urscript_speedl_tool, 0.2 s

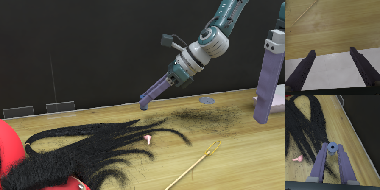R 10 345 696, -70 71 7, 11 1 99, 22. L 202 182 343, 0 100 6, 97 -2 24, 80. Camera 414, 1 43 90, 100 -1 0

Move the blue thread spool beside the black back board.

speedl(in_tool([0.032, 0.105, 0.058, -0.42, 0.00, 0.44]), a=5) # right
rq_move(217) # right
speedl(in_tool([0.000, 0.000, 0.000, 0.00, 0.00, 0.00]), a=5) # left
rq_move(0) # left
